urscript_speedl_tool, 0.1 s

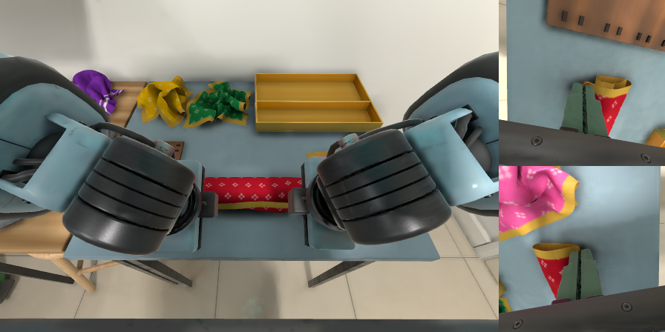R 98 341 153, -1 94 34, -2 34 -94, 2. L -88 342 150, 0 94 35, 0 -35 94, 2. Base. Head 0 54. Camera 363, 0 81 58, 100 0 0

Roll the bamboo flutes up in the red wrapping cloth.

speedl(in_tool([0.000, -0.001, 0.000, -0.09, 0.01, 0.04]), a=5) # right
rq_move(255) # right
speedl(in_tool([0.000, 0.001, 0.000, 0.09, 0.00, 0.00]), a=5) # left
rq_move(253) # left
set_base([0.000, 0.000, 0.00])
set_head([0.00, 0.00])
